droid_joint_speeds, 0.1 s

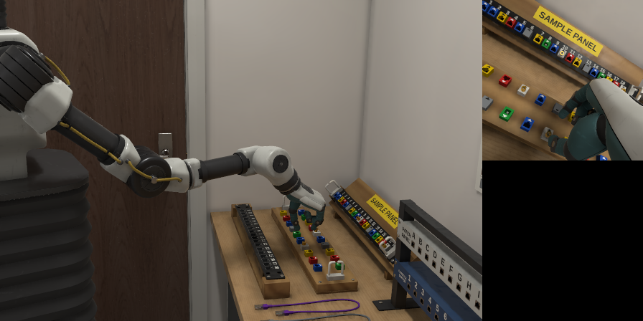R joints 43 -7 49 -13 -55 29, 677 -165 92, 5 17 -98, 95 -33 -1, 15, tips 15 25 124, 15 68 125, 6 44 75, -10 40 66, -21 39 60. Torso joints 444. Base. Camera -139 -1315 677, 46 84 -28, 88 -47 1

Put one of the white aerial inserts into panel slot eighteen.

[-0.02, 0.00, 0.01, 0.00, 0.00, 0.00, 0.84, 0.000, 0.000, 0.000, 0.000, 0.000, 0.000, 0.000, 0.000, 0.000, 0.000, 0.000, 0.000, 0.000, 0.000, 0.000, 0.000, 0.000, 0.000, 0.00]
